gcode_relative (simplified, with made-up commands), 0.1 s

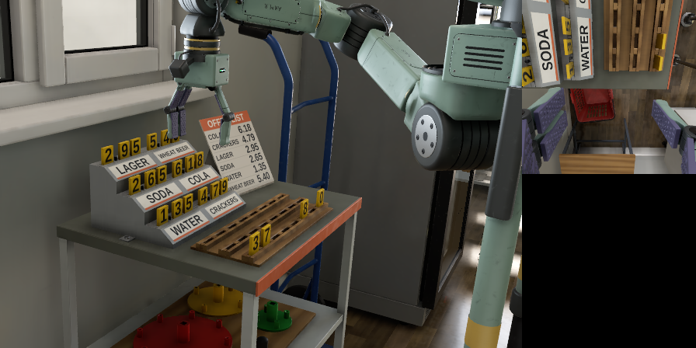R 644 147 227, -1 0 -100, -99 -17 0, 90. Base. Camera -98 968 485, 57 -77 -28, -80 -60 5

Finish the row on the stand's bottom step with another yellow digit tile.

M2
